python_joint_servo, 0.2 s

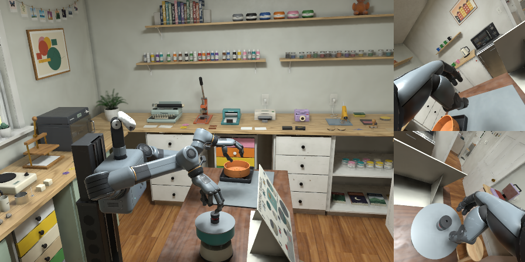R joints 134 95 -115 125 82 -83 86, 539 -303 235, 1 0 -100, 82 -58 0, 56, tips 17 10 123, 27 83 125, 6 83 124, -13 40 67. L joints 51 48 -28 122 19 -99 59, 619 186 243, 44 9 -89, -87 -20 -45, 44, tips 16 -17 123, 26 -77 125, 6 -77 125, -15 -77 121. Torso joints 543. Base. Camera 688 -1488 943, -15 94 -31, 99 15 -5
right.servo_j([2.342, 1.659, -2.013, 2.189, 1.434, -1.447, 1.509])
right.gripper.move(0.056)
right.move_thumb(0.017, 0.010, 0.123)
right.move_index(0.027, 0.083, 0.125)
right.move_middle(0.006, 0.083, 0.124)
right.move_ring(-0.013, 0.040, 0.067)
left.servo_j([0.895, 0.830, -0.482, 2.128, 0.328, -1.730, 1.023])
left.gripper.move(0.044)
left.move_thumb(0.016, -0.017, 0.123)
left.move_index(0.026, -0.077, 0.125)
left.move_middle(0.006, -0.077, 0.125)
left.move_ring(-0.015, -0.077, 0.121)
torso.move(0.543)
base.move(0.000, 0.000, 0.000)

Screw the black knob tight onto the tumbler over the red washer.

right.servo_j([2.364, 1.837, -1.990, 2.253, 1.409, -1.426, 1.273])
right.move_index(0.027, 0.084, 0.125)
right.move_ring(-0.013, 0.040, 0.066)
left.move_index(0.027, -0.077, 0.125)
